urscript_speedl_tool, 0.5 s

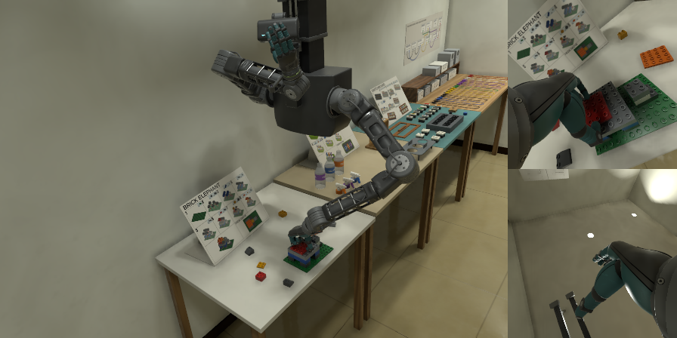R 36 160 1270, -38 -91 20, 10 -25 -96, 96, tips 15 -12 123, 21 106 124, 4 106 125, -13 107 122. L 90 1032 1301, 0 100 0, 73 0 -68, 34, tips 15 -13 110, 16 -78 108, 6 -45 63, -10 -43 56. Base. Camera 1862, -5 44 90, 99 11 0

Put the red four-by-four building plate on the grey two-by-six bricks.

speedl(in_tool([0.000, 0.000, 0.000, 0.00, 0.00, 0.00]), a=5) # right
rq_move(0) # right
set_thumb([0.000, 0.000, 0.000]) # right
set_index([0.000, 0.000, 0.000]) # right
set_middle([0.000, 0.000, 0.000]) # right
set_ring([0.000, 0.000, 0.000]) # right
speedl(in_tool([0.000, 0.000, -0.069, 0.00, 0.00, 0.00]), a=5) # left
rq_move(148) # left
set_thumb([0.000, 0.018, 0.011]) # left
set_index([-0.003, -0.020, 0.017]) # left
set_middle([0.000, 0.002, 0.010]) # left
set_ring([0.000, 0.004, 0.008]) # left
set_base([0.000, 0.000, 0.000])
